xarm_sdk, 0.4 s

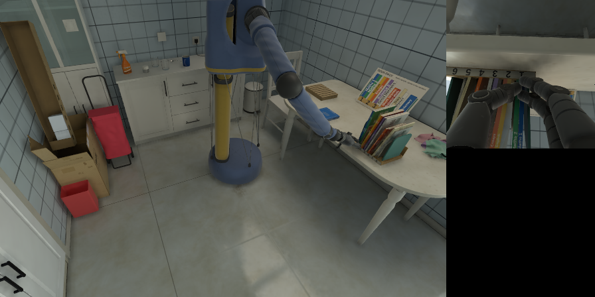R 754 -566 796, 81 35 -48, -40 92 0, 0, tips 0 -9 175, 15 6 177, -15 4 175. Base. Camera -89 -1807 1754, -2 77 -64, 100 3 1
arm.set_servo_cartesian([754.4, -565.6, 795.8, 180.0, 61.4, -156.8])
arm.set_gripper_position(0)
arm.move_thumb(0.0, -9.3, 175.1)
arm.move_index(15.2, 6.2, 177.2)
arm.move_middle(-15.2, 4.4, 175.0)
base.move(0.0, 0.0, 0.0)

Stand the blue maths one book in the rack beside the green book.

arm.set_servo_cartesian([735.7, -567.4, 804.5, 180.1, 60.6, -156.6])
arm.set_gripper_position(46)
arm.move_thumb(0.0, -18.4, 176.4)
arm.move_index(15.2, 16.7, 178.4)
arm.move_middle(-15.2, 17.5, 178.2)
base.move(0.1, 0.0, 0.0)
